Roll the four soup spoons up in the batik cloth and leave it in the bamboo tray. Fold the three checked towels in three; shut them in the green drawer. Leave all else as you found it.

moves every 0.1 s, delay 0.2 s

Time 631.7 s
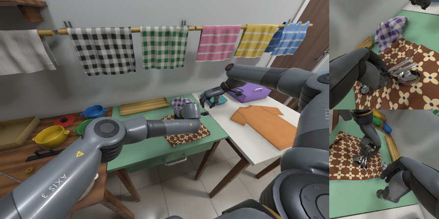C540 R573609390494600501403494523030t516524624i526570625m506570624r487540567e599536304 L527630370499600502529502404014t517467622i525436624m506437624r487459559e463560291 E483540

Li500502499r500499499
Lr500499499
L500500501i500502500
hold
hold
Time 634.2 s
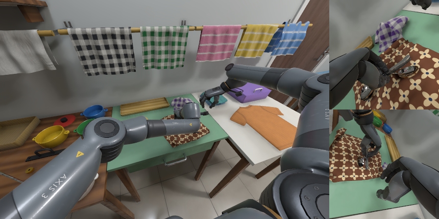C540 R573609390494600501403494523030t516524624i526570625m506570624r487540567e599536304 L527630371499600502529502404006t517463623i525441624m506441624r486458557e463560291 E483540

Le500506500
Le498518498
Le499523497
L500501500e501524495
Le503525493
L500500500i500501500
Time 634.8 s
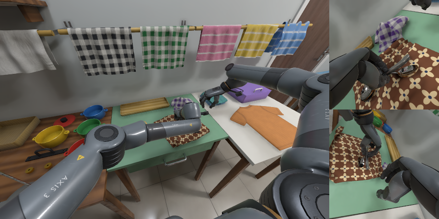C540 R573609390494600501403494523030t516524624i526570625m506570624r487540567e599536304 L527630371499600502529502404006t517463622i525441624m506441624r486458557e463566290 E483540

L500500499501498500500
L500500499503497501500
L501499498504497502500t500498500r500500501
L501499497504496502500m500501500e501496500
L501499497504496501500
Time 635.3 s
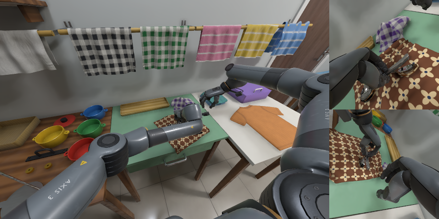C540 R573609390494600501403494523030t516524624i526570625m506570624r487540567e599536304 L527630370498600504532504405005t517463622i525441624m506441623r486458557e464573288 E483540

L501499497504496501500t500503501i500499501m500500501r500501502e502494501
L501500497504496502500r500501504
L501499497504496502500t500502500r500501505e504494500
L501500497504497501500m500501500r500501504
L501500498503497501500t500501500i500499500m500499500r500501505
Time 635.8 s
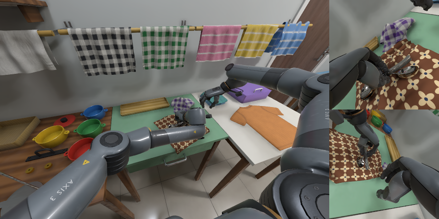C540 R573609390494600501403494523030t516524624i526570625m506570624r487540567e599536304 L528630369495599511538513408009t517465624i525440625m506440625r487459561e465571289 E483540

L500500499502498501500
L500499499
hold
hold
hold
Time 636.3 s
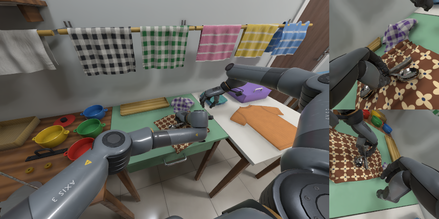C540 R573609390494600501403494523030t516524624i526570625m506570624r487540567e599536304 L528629368493599515541517410011t517467624i525439625m506439625r487460566e466570288 E483540

hold
hold
hold
Lt500506500i500495500m500495500
Lt500507500
